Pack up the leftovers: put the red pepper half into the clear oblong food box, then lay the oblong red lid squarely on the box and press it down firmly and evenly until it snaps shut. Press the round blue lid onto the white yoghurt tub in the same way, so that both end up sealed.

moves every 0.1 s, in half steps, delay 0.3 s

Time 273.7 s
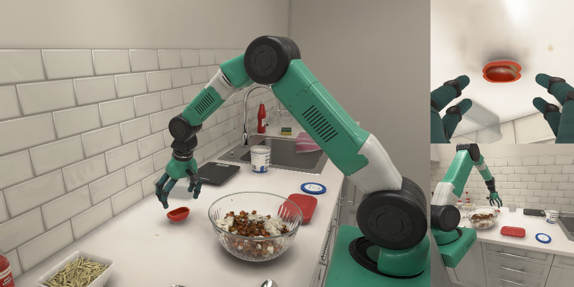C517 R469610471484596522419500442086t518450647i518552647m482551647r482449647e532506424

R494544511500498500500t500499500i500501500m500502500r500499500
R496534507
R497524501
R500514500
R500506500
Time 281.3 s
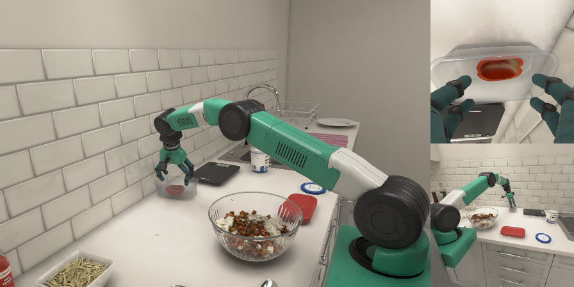C517 R460611520499593537404489524080t518452647i518548647m482547647r482452646e518543448

R598478466482504502500
R607488465480504502500
R607492465482506504500t500501500
R608492463482506504500
R608492463480506504500
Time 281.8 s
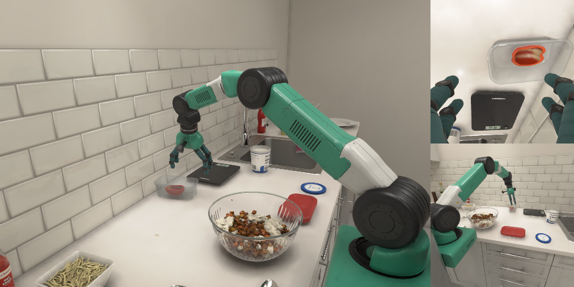C517 R478600513498596527405490528116t518433647i518565647m482565647r482434647e532521445

R608494463480506502500
R607494465480506502500
R610492463480504502500
R607494465480504504500
R607498465480506504500
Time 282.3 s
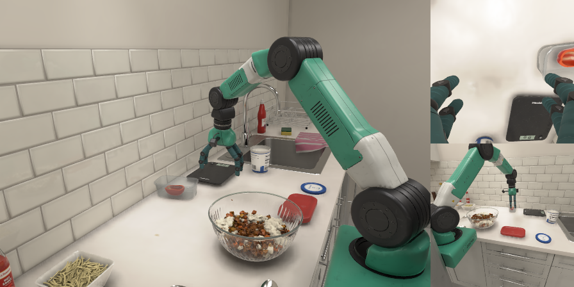C517 R506598504495599511406491534115t518434647i518565647m482566647r482434647e550505441

R607500465480506502500
R605506464480506502500
R603516465482504502500
R603526465482504502500
R600530467482504502500
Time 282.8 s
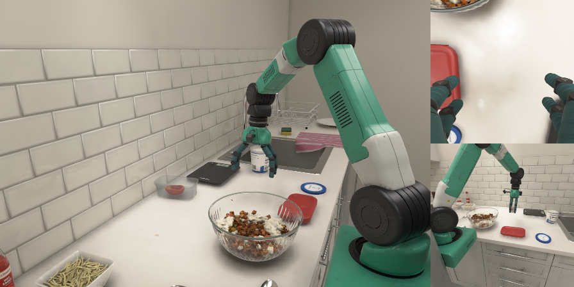C517 R533597494492600495408495540115t518434647i518565647m482566647r482434647e565497437

R591530470482504502500
R574528475487504502500
R555522483489504501500
R535514489
R516508495
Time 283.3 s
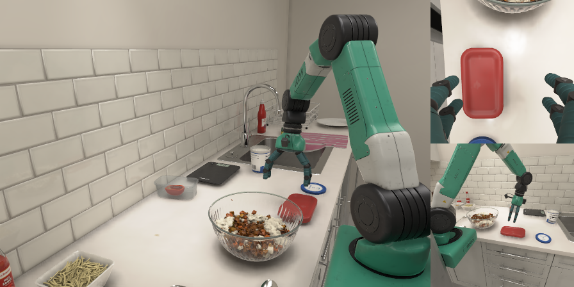C517 R559603485488597480410498544115t518434647i518565647m482566647r482434647e578495438

R505502498
hold
hold
hold
R500510500t500503500i500496501m500496501r500505501
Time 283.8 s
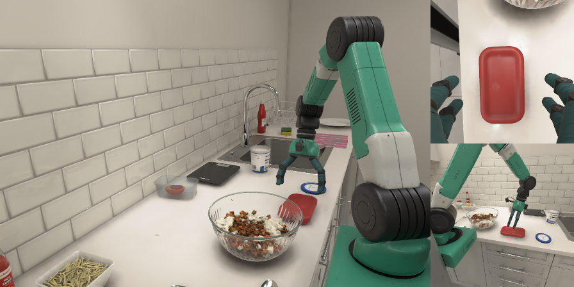C517 R567606482487596476411500545115t518434647i518565647m482566647r482434647e581496440

R501522503t500509501i500487502m500487502r500514502
R502540505498500499500t500504500i500495501m500494501r500506501
R502554505t500509501i500487501m500487501r500513501
R503560503t500495499i500507498m500507498r500493498
R503558503t500494499
R503550503
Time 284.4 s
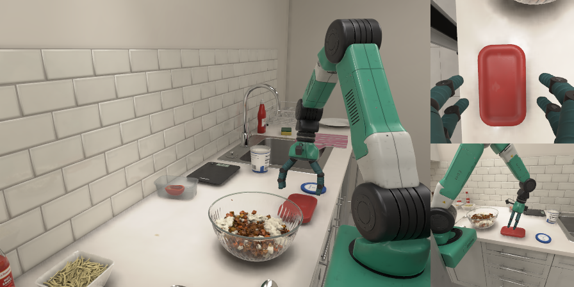C517 R567610482488596476411500545101t518441647i518557648m482557648r482443648e581498443

R501542503
R499528502m500501500r500498500
R500518500
hold
hold
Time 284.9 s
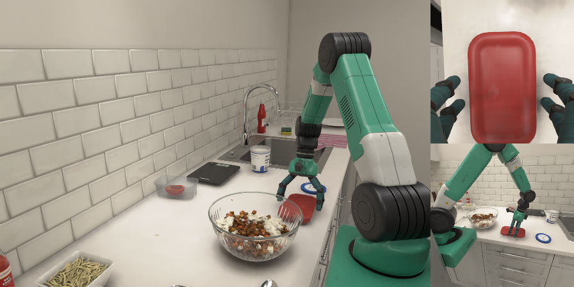C517 R568624483488596475411501545111t518436647i518563646m482564646r482437646e581504452

hold
Rt500513500i500487500m500488500r500513500
hold
Rt500510500i500488500m500488500r500512500
Rt500496500i500498500m500499500r500501500
